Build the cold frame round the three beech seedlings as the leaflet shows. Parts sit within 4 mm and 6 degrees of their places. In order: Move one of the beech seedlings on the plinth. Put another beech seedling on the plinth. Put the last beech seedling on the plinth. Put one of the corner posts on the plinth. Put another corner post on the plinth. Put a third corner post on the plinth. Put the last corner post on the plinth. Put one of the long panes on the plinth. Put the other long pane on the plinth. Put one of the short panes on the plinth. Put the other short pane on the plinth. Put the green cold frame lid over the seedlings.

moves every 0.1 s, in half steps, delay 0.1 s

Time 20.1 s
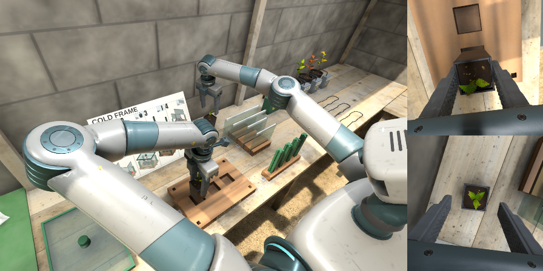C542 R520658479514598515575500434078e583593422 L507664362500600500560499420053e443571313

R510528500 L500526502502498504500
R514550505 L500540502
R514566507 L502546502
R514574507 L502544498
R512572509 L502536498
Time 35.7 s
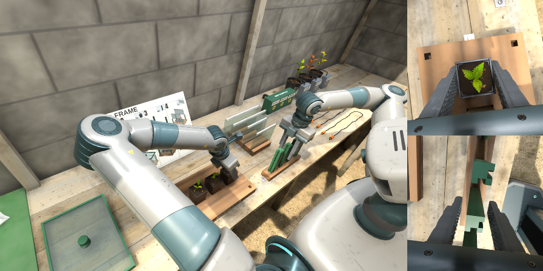C542 R603663410501600499560499420043e686595424 L542674389536591520559494420053e451581332

R498500498500500500460 L498502496500500500515
R500498498500500500460
R500498498500500500474
hold
hold
hold
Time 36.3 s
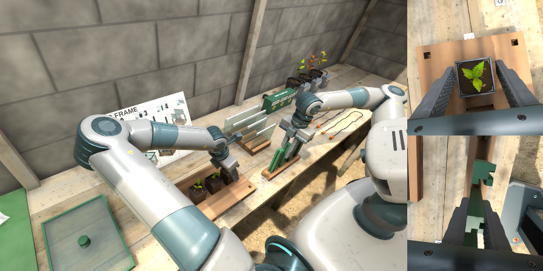C542 R603664410501600499560499420022e686595424 L541675389536591520559494420068e451581332

R498478498 L500476498
R498456498 L500452498
R492424500 L498416498
R482402503 L494392494500500502500
R453402512 L478372489498500504500e496436452
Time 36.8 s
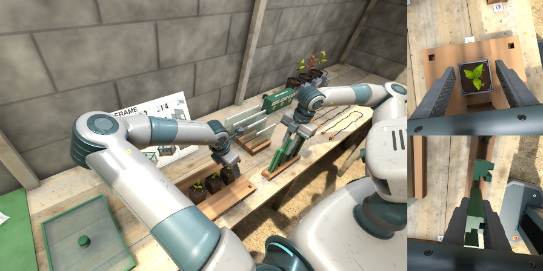C542 R602656410500600499560499420022e686592424 L541666389536591520559494420068e451578330

R423416524e419444522 L457372482496500508500e493436442
R394444533 L425392472493500512500e483450429
R378468536 L396420461491500516500e474466423
R370490532 L376452450489500520500e466482418
R367502522 L367474440487498521500e466490418
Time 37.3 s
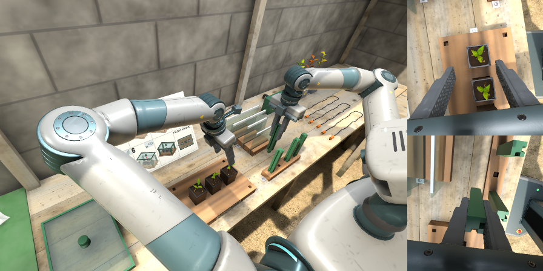C542 R584643417501600499560498420022e670582428 L528644384529594517560496420068e448566317

R367516510 L369490426485498523500e466496416
R366524498 L376494412485498523500e468496412
R371536484 L387496397487500525500e472498411
R375542474 L395496389487500525500e474498407
R383546469 L407496386487500525500e476502409
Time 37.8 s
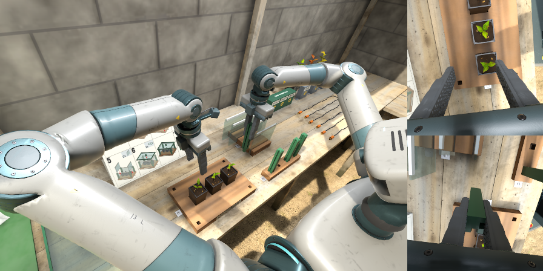C542 R557647418502600499560498420022e642580433 L502641368514599508561498421068e441565298

R395542467 L419496390487500521500e482504415
R417534472 L438496409489500518500
R443524479 L457498434491500514500
R471514489 L476498461
R490506496
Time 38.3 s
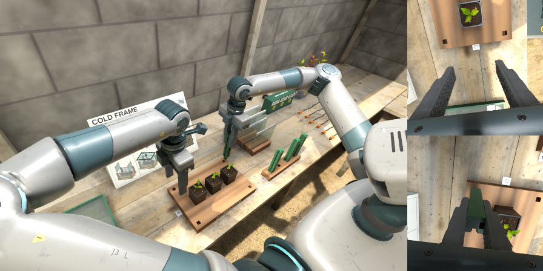C542 R538655412501600499560499420022e621583433 L487641349501600501561500421068e437565280

L500498496
R502498500
hold
hold
hold
hold
